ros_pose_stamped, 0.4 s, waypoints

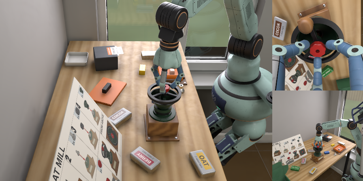R 429 270 199, 0 1 -100, -51 86 1, 37, tips 0 -26 146, 23 14 146, -23 13 146. Base. Camera 725 1061 792, -19 -78 -59, -98 22 3
pose: {position: {x: 0.4288, y: 0.2700, z: 0.1994}, orientation: {x: 0.263, y: -0.965, z: -0.003, w: 0.000}}
gripper: {position: 0.0372}
thumb: {thumb_x: 0.0000, thumb_y: -0.0264, thumb_z: 0.1464}
index: {index_x: 0.0228, index_y: 0.0139, index_z: 0.1465}
middle: {middle_x: -0.0231, middle_y: 0.0133, middle_z: 0.1464}
base: {forward: 0.0000, left: 0.0000, turn_left: 0.000}

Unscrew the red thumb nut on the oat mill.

pose: {position: {x: 0.4285, y: 0.2698, z: 0.2005}, orientation: {x: -0.179, y: -0.984, z: 0.001, w: 0.001}}
gripper: {position: 0.0383}
thumb: {thumb_x: 0.0000, thumb_y: -0.0270, thumb_z: 0.1464}
index: {index_x: 0.0228, index_y: 0.0138, index_z: 0.1464}
middle: {middle_x: -0.0237, middle_y: 0.0132, middle_z: 0.1463}
base: {forward: -0.0001, left: 0.0001, turn_left: 0.000}
